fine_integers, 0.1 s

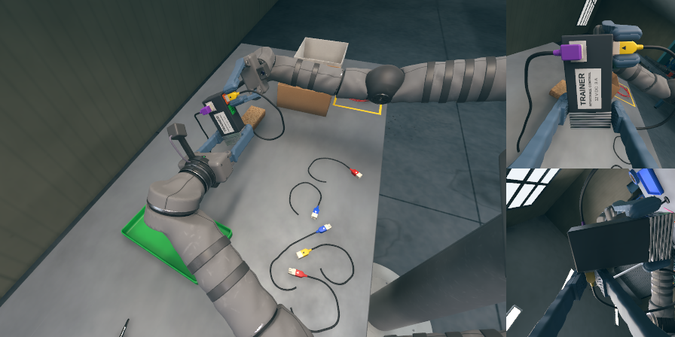R 660 67 304, -22 95 24, -52 9 -85, 13. L 654 93 211, 16 -96 -21, -93 -22 30, 60. Camera 387 438 613, 34 -53 -78, -86 -50 -3
66010,6665,30355,-13443,1916,6239,1287,65370,9252,21076,16248,-9886,9982,6008

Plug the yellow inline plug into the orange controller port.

66196,6696,30155,-13428,1974,6165,7,65191,9121,21276,16134,-10149,10141,4952
